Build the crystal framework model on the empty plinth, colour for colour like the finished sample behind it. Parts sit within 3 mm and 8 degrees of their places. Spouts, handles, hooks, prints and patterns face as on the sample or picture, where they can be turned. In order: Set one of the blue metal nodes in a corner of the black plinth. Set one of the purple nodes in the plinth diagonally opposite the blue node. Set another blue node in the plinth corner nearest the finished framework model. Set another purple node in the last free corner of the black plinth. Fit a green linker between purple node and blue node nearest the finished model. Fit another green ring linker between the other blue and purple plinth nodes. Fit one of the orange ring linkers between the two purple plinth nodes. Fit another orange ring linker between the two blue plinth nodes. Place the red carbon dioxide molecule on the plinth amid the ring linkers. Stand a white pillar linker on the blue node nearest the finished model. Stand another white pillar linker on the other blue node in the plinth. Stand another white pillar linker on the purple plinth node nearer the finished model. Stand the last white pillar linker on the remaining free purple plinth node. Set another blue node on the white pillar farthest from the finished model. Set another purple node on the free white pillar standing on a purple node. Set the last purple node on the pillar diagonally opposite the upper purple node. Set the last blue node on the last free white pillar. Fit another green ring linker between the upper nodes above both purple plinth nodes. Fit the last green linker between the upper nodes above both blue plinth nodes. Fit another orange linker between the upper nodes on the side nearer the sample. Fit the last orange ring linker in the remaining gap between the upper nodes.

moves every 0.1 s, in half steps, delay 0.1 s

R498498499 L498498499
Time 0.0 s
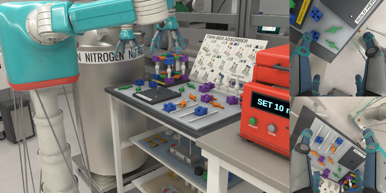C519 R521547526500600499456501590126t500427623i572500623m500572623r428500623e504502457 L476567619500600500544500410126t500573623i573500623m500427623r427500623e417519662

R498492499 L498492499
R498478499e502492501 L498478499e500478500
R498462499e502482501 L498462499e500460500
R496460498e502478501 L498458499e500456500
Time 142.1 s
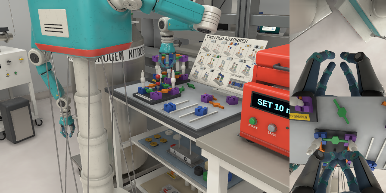C519 R525585601499600500490500401001t500493620i506500619m500507619r494500619e561521537 L378689629500600500577500436020t500517623i517500623m500483623r483500623e355567628

R493570508501510498500t500495502i505500503m500505503r495500503
R497556503t500499501i501500501m500501501r499500501
R500536500501502498500t500505498i493500497m500492497r507500497
R501516498t500516490i478500484m500477484r522500484
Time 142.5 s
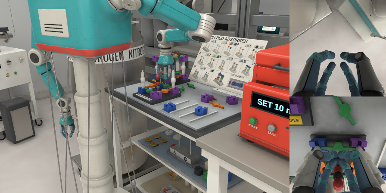C519 R524599602500600500484500401006t500490622i509500621m500509621r491500621e557529539 L378689629500600500577500436020t500517623i517500623m500483623r483500623e355567628

R498502499t500502500i497500499m500496499r503500499
Rt500499501i501500501m500501500r499500501
Rt500497502i504500503m500503502r496500503
R500498500t500497501i504500502m500503502r496500502
R501502498t500498501r498500502
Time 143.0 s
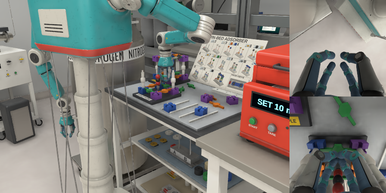C519 R524601602501600500484500401006t500490622i509500622m500509622r491500622e556530539 L378689629500600500577500436020t500517623i517500623m500483623r483500623e355567628

R499506497i501500501
R498508499
R500508500
R501508498
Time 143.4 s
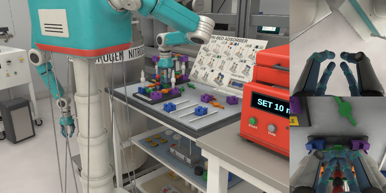C519 R524603602501600500484501401009t500489623i511500623m500511623r489500623e555531539 L378689629500600500577500436020t500517623i517500623m500483623r483500623e355567628

R499508497
R498508499
R500508500
R501508498
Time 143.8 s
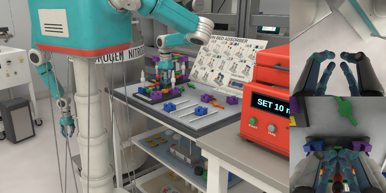C519 R524605602501600500484501401009t500489623i511500623m500511623r490500623e555532539 L378689629500600500577500436020t500517623i517500623m500483623r483500623e355567628

R501508498
Rr499500500
R501508496t500501500
Ri501500500
hold
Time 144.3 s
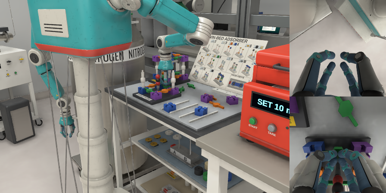C519 R524605602501600501484501401007t500490623i510500623m500510623r490500623e555532539 L378689629500600500577500436020t500517623i517500623m500483623r483500623e355567628

hold
R501500498i501500501
R501492498t500499501m500501501r498500501
R500482500r499500501
R500472500
R498478499
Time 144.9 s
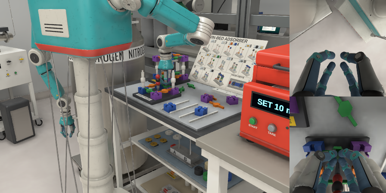C519 R524604602501600500484501401008t500489624i511500624m500511623r489500623e555532539 L378689629500600500577500436020t500517623i517500623m500483623r483500623e355567628

hold
hold
hold
R498478499
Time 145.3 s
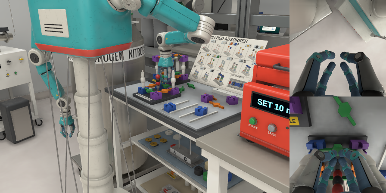C519 R524601602501600500484501401009t500489624i511500624m500511624r489500624e556531539 L378689629500600500577500436020t500517623i517500623m500483623r483500623e355567628

R498454499
R498430499
R492420499
R469432503
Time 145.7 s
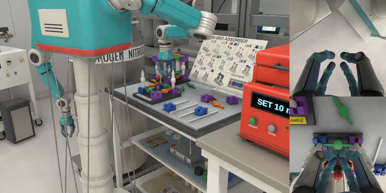C519 R523588602501600501484501401009t500489624i511500624m500511624r489500624e559525540 L378689629500600500577500436020t500517623i517500623m500483623r483500623e355567628

R445452509
R428468513
R424482514
R441510509
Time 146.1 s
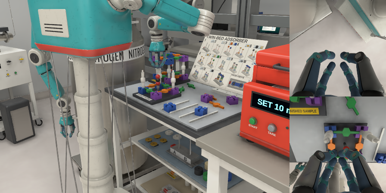C519 R511581604501600501484501401009t500489624i511500624m500511624r489500624e557524546 L378689629500600500577500436020t500517623i517500623m500483623r483500623e355567628

R464538505
R485566501
R497580501
R501570498
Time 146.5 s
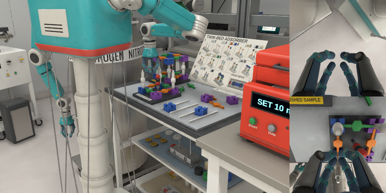C519 R505592605501600500484500401009t500489624i511500624m500511624r489500624e552530551 L378689629500600500577500436020t500517623i517500623m500483623r483500623e355567628

R501548498
R498522499
R498506499
hold
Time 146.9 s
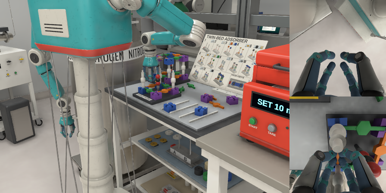C519 R505601605501600500484501401009t500489624i511500624m500511624r489500624e549535549 L378689629500600500577500436020t500517623i517500623m500483623r483500623e355567628

hold
R501498498
R501502498
R498506499
R498508499
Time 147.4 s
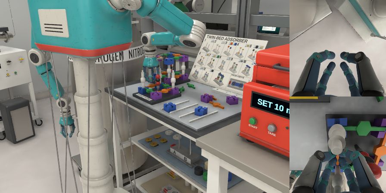C519 R505601605501600500484501401009t500489624i511500624m500511624r489500624e549535549 L378689629500600500577500436020t500517623i517500623m500483623r483500623e355567628

R500508500
R500508500
R500508500
R501508498
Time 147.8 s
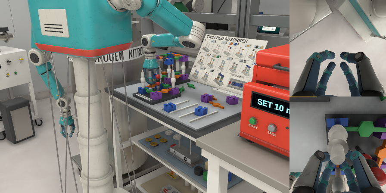C519 R505604605501600501484501401009t500489624i511500624m500511624r489500624e548536549 L378689629500600500577500436020t500517623i517500623m500483623r483500623e355567628

R499508497
R499508497
R500510496
Rt500500499
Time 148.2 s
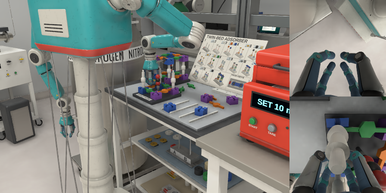C519 R505605605501600501484501401008t500489624i511500623m500511623r489500623e548537549 L378689629500600500577500436020t500517623i517500623m500483623r483500623e355567628

Ri499500500
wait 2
R501502498
R500494500i501500500
R500482500r499500500
R498472499
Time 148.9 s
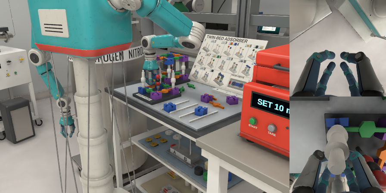C519 R505605605501600500484501401008t500489623i510500623m500511623r489500623e548537549 L378689629500600500577500436020t500517623i517500623m500483623r483500623e355567628

R499480497
R500492500
R500496500
hold
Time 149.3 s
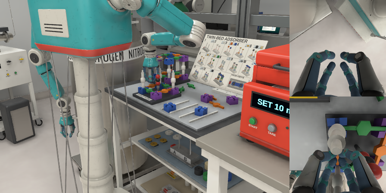C519 R505601605501600500484501401008t500489623i511500623m500511623r489500623e549536549 L378689629500600500577500436020t500517623i517500623m500483623r483500623e355567628

R500494500
R500480500
R499460497
R499436497
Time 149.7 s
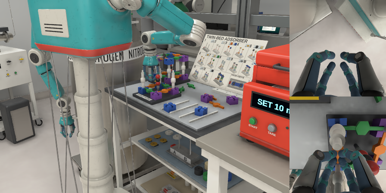C519 R505599605501600501484501401008t500489623i511500623m500511623r489500623e549535549 L378689629500600500577500436020t500517623i517500623m500483623r483500623e355567628

R502424494
R512432481
R525450463
R542468441e538468440
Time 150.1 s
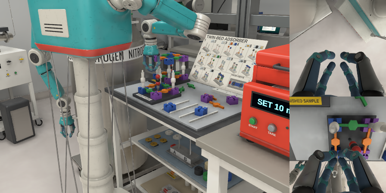C519 R508584601501600501484501401008t500489623i511500623m500511623r489500623e555527546 L378689629500600500577500436020t500517623i517500623m500483623r483500623e355567628

R552480426e540466419
R552488426
R544496436
R530518456
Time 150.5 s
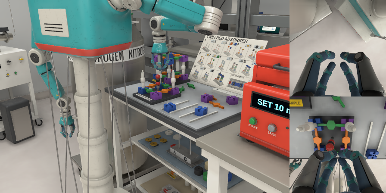C519 R517581588501600501484501401008t500489623i511500623m500511623r489500623e561522533 L378689629500600500577500436020t500517623i517500623m500483623r483500623e355567628

R516544476
R506566490
R503578499
R500566500
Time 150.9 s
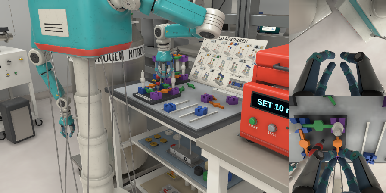C519 R521594583500600500484500401008t500489623i511500623m500511623r489500623e560526524 L378689629500600500577500436020t500517623i517500623m500483623r483500623e355567628

R500546500
R498522499
hold
hold
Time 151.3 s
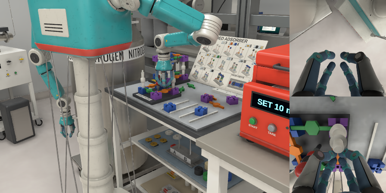C519 R520601583500600500484500401008t500489623i511500623m500511623r489500623e559529524 L378689629500600500577500436020t500517623i517500623m500483623r483500623e355567628

R500498500
R500502500
R501506498
R501508498
R500508500
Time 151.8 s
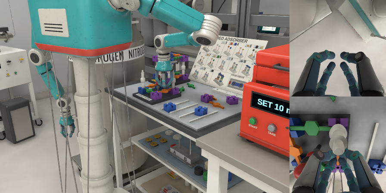C519 R521602583501600500484501401008t500489623i511500623m500511623r489500623e559530524 L378689629500600500577500436020t500517623i517500623m500483623r483500623e355567628

R498508499
R498508499
R498508499
R499508497
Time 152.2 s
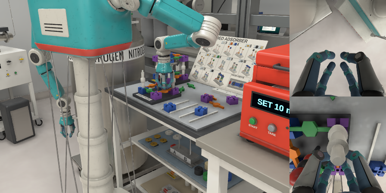C519 R521604583501600500484501401008t500489623i511500623m500511623r489500623e558531524 L378689629500600500577500436020t500517623i517500623m500483623r483500623e355567628

R501508498
R501508498
R501508498
Rr500500501
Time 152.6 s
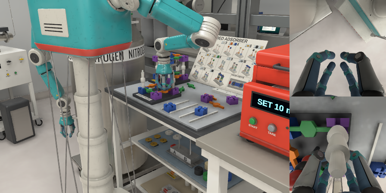C519 R520605583501600501484501401008t500489623i511500623m500510623r489500623e558531524 L378689629500600500577500436020t500517623i517500623m500483623r483500623e355567628

Rt500500501
hold
Ri500500501
hold
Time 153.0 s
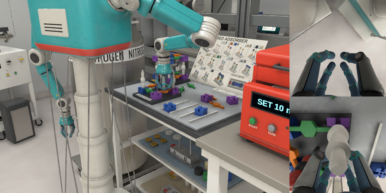C519 R520605583500600501484501401007t500490623i510500623m500510623r490500623e558531524 L378689629500600500577500436020t500517623i517500623m500483623r483500623e355567628

R501502498
R501494498
R500482500
R500472500
R498480499
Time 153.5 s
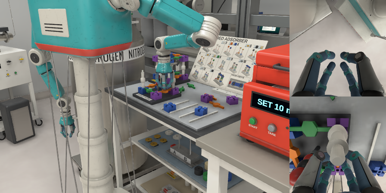C519 R521602583501600501484501401008t500489624i511500624m500511623r489500624e558530524 L378689629500600500577500436020t500517623i517500623m500483623r483500623e355567628

R500490500
R500496500
hold
R500496500t500497500i503500500m500503500r496500500
R500478500t500491500i509500500m500509500r491500500
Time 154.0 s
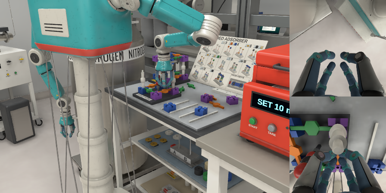C519 R521601583501600500484501401008t500489624i511500624m500511623r489500624e559530524 L378689629500600500577500436020t500517623i517500623m500483623r483500623e355567628

R500456500
R498432499r494500500
R499416497i503500500m500503500e521454506
R505412498
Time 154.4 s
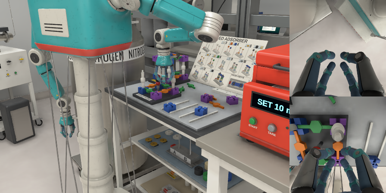C519 R520590583501600501484501401025t500481624i519500624m500519623r481500623e562523524 L378689629500600500577500436020t500517623i517500623m500483623r483500623e355567628

R512422496
R535446492
R563470488
R586486484
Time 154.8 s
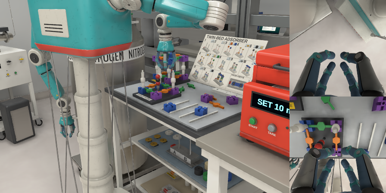C519 R524577582501600501484501401026t500480624i519500624m500520623r481500623e565515522 L378689629500600500577500436020t500517623i517500623m500483623r483500623e355567628

R598494480
R602496479
R602496479
R602496479
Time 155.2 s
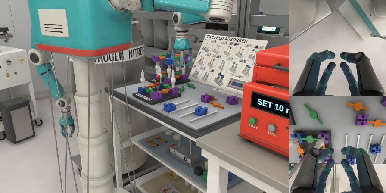C519 R544576578500600500484500401026t500480624i519500624m500520623r481500623e566507511 L378689629500600500577500436020t500517623i517500623m500483623r483500623e355567628

R603494478
R603494478
R602494479
R602496481
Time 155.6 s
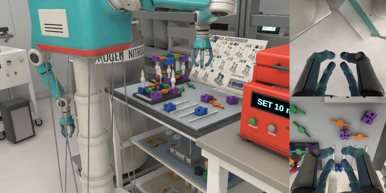C519 R570575573500600500484500401026t500480624i519500624m500520623r481500623e566501503 L378689629500600500577500436020t500517623i517500623m500483623r483500623e355567628

R602496479
R602494479
R602494479
R600494479
